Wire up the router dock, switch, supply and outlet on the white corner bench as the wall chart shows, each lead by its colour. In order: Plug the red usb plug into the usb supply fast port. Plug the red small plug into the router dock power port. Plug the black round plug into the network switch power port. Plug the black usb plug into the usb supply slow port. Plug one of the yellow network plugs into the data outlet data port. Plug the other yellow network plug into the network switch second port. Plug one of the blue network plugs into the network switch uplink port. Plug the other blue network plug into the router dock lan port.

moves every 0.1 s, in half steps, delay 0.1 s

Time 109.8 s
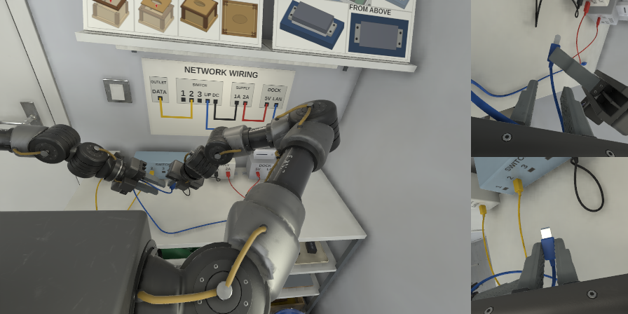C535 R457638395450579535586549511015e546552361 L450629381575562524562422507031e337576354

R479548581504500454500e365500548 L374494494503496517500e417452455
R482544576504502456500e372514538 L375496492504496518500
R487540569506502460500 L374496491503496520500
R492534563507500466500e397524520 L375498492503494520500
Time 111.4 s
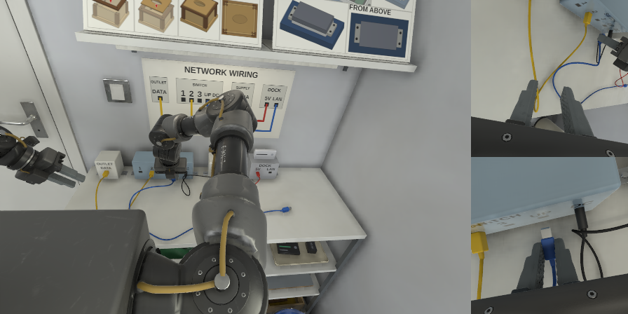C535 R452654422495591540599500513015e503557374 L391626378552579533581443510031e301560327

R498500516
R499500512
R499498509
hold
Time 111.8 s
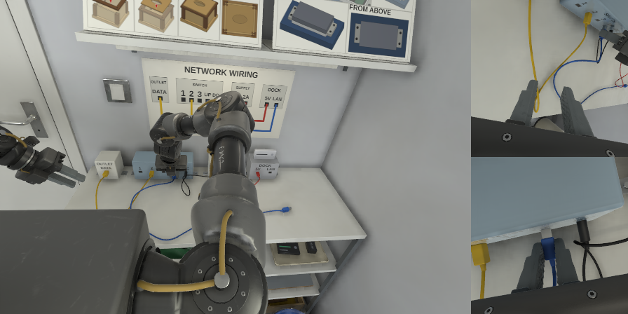C535 R451654426495591540599500513015e502558374 L391627378552579533581443510031e301560327

hold
hold
R499496509
R498496513
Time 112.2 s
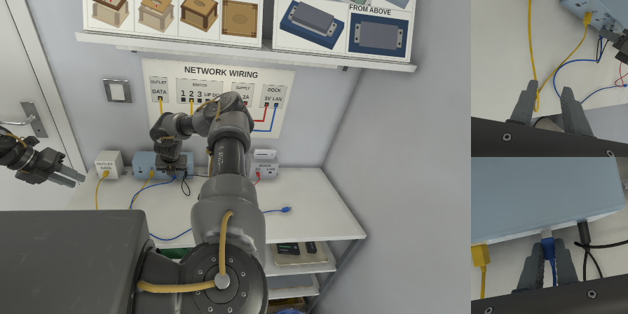C535 R451654426495592540599499513015e501559374 L391626378552579533581443509031e301560327

R497498518
R497496518
R499498519
R498498520
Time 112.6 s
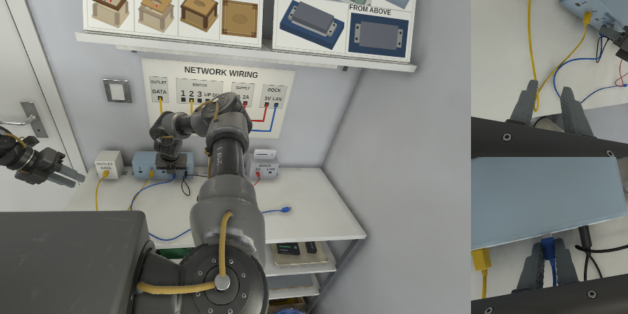C535 R451654428496592539599499513015e500559374 L391626378552579533581443509031e301560327

hold
hold
hold
R500498507503500500500
R500498503502500501500 L499502502
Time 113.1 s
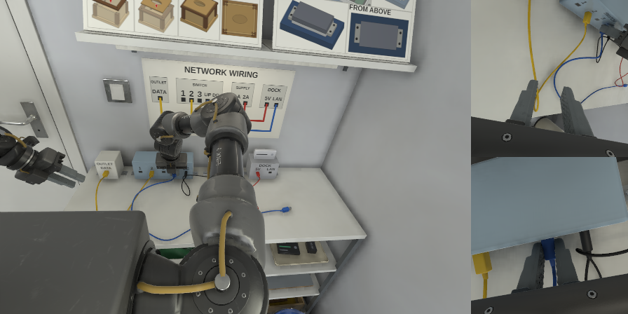C535 R451654429496592539599499513015e500559374 L391626378552579533581443509031e301560327

R500500500500500500500
R501500496
hold
hold
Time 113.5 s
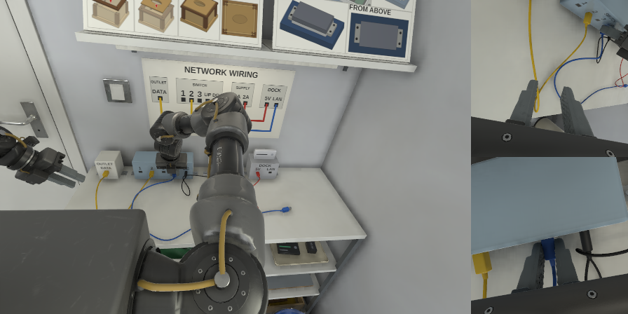C535 R451654429496592539599499513015e500559374 L391627378552579533581443510031e301560327

hold
R500500497499500502516
hold
hold
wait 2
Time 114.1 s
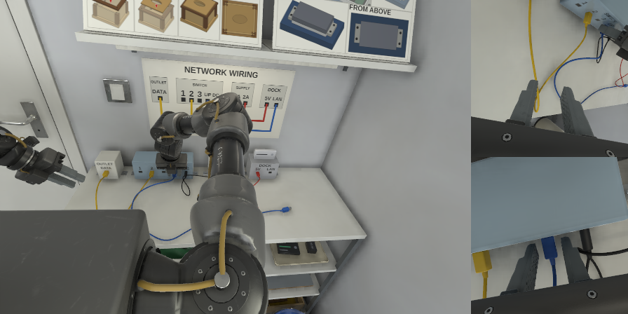C535 R451654428495592539599500513031e501559374 L391627378552579533581443510031e301560327

hold
R501480491
R506456482500502500500
R514430478498508499500
R527418475498516499500
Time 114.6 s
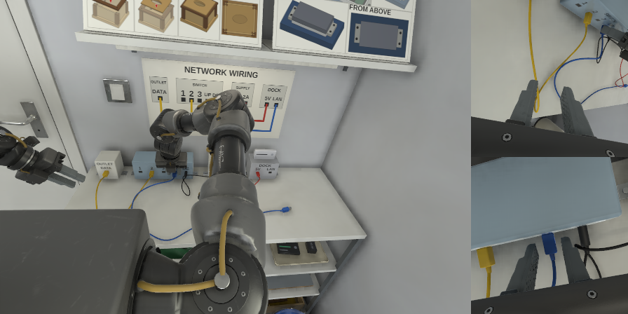C535 R451650427495592539599500512031e502556373 L391627378552579533581443510031e301560327

R559424476496528499500e536438484
R591444476496538499500
R612470474496542499500
R622488474496542499500
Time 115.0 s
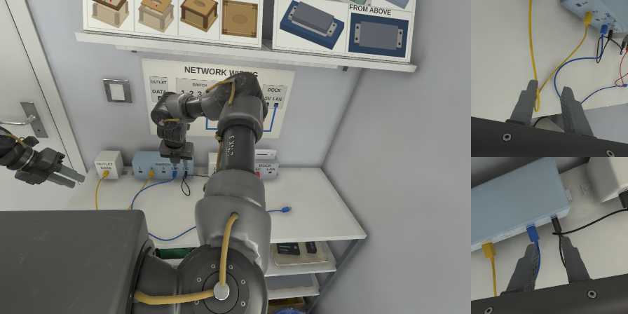C535 R461636422502593538600500496031e509545371 L391627378552579533581443509031e301560327

R625498474494542501500
R625502474494540501500
R624502471494540501500e582496475
R624500471494540501500e577494472
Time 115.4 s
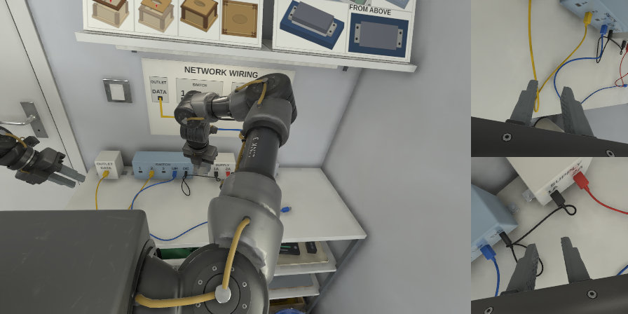C535 R485634417511594533595500468031e526544367 L391627378552579533581443510031e301560327

R621500471496540502500
R621500471496540502500
R621500471496540502500
R621500471496540502500
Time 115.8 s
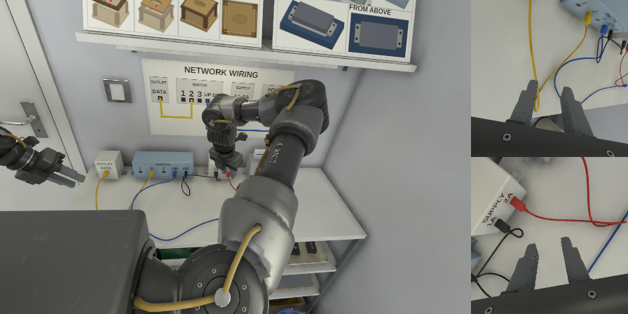C535 R513634411518595526581501441031e546544359 L391627378552579533581443510031e301560327

R621502471497540500500e569506458
R619500472497540500500e562504458
R619500472496540502500e560508457
R620504470498540503500e560514454
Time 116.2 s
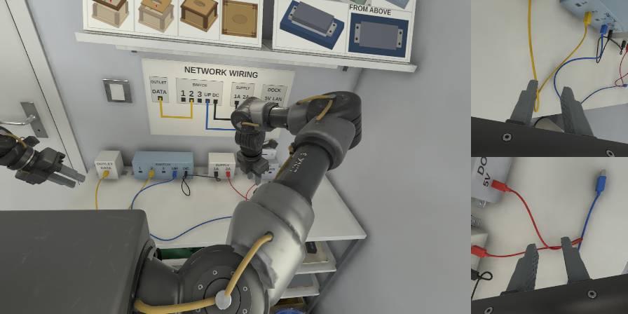C535 R534635406523595519564500423031e556545353 L391626378552579533581443509031e301560327

R619512472498540503500
R615520474498538503500
R592522478499532502500
R566522483499524502500
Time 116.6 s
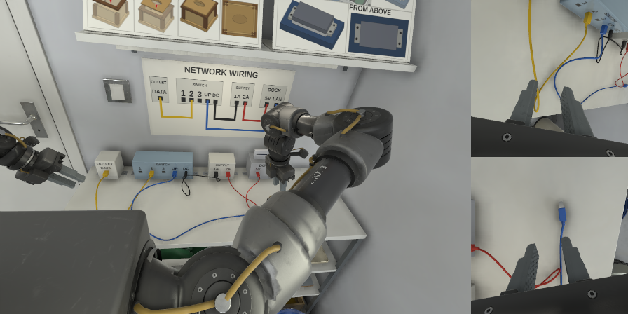C535 R557637401524596511541500409031e568549344 L391627378552579533581443510031e301560327

R536512491
R512504497500504500500
hold
hold
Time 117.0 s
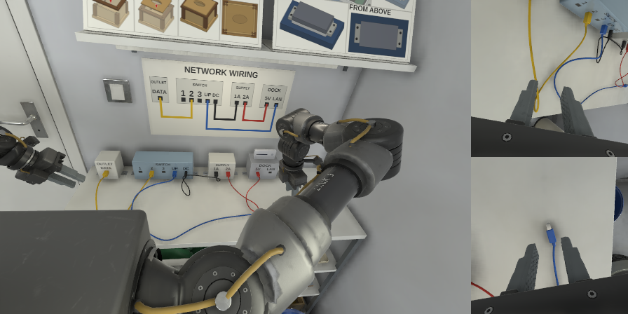C535 R566640399524597508531500405031e571552341 L391627378552579533581443510031e301560327

hold
R500532500500496500500
R502564501500494500500
R502580501500494500500
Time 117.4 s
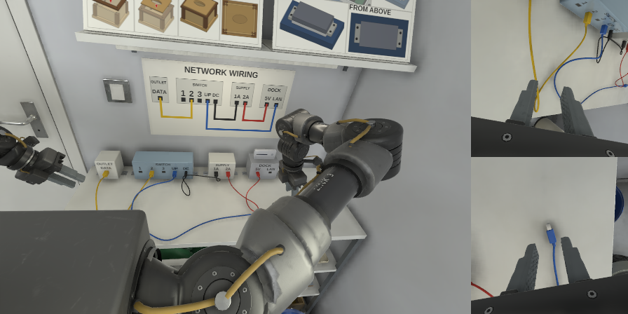C535 R566641399524597508532500405031e571553341 L391627378552579533581443509031e301560327

R500574503501494498500
R500562500501494498500e499538509
R500550500e502538504
R501538498e504536501
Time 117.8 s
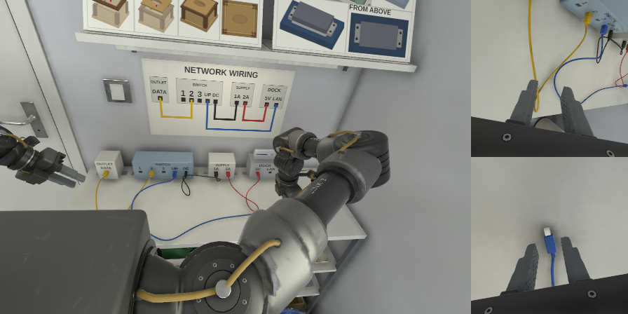C535 R566656399525596509536499407031e571560344 L391627378552579533581443510031e301560327

R502528501e502526501
R500516500e504518498
Re500504500
hold
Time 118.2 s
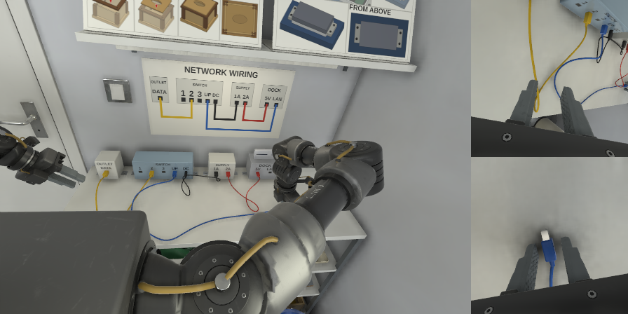C535 R566662399525596509536500407031e571566344 L391627378552579533581443510031e301561327

hold
hold
R503500500500500500469
hold
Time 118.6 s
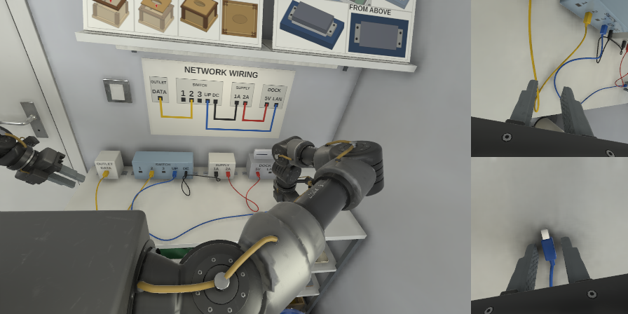C535 R566662399525596509536500407031e571566344 L391627378552579533581443510031e301560327

R500500500
hold
hold
hold
